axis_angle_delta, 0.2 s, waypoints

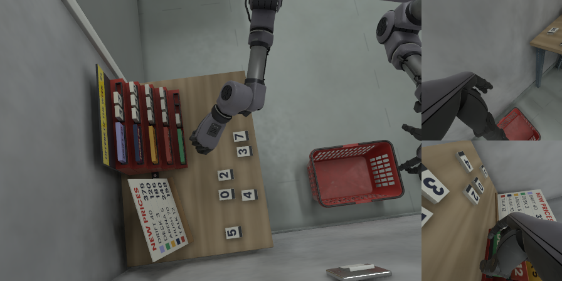R 358 -334 45, 0 -51 -86, 100 -7 4, 29, tips 15 16 124, 23 76 126, 5 43 74, -11 40 66, -27 38 59. L 334 258 187, -17 -8 -98, -98 -10 18, 96, tips 15 12 123, 26 -105 124, 5 -106 125, -16 -106 122, -40 -102 103. Base. Camera 590 -263 1101, -22 -3 -98, -13 99 0

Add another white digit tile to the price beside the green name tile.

right position: 3.6 2.8 -0.2; rotation: 0.99 0.10 0.03 18.0; gripper: 2.9; thumb: 0.0 0.0 0.0; index: 0.0 0.0 0.0; middle: 0.0 0.0 0.1; ring: 0.0 0.0 0.0; little: 0.0 0.0 -0.1
left position: 0.0 -0.1 0.0; rotation: -0.67 0.74 -0.09 0.1
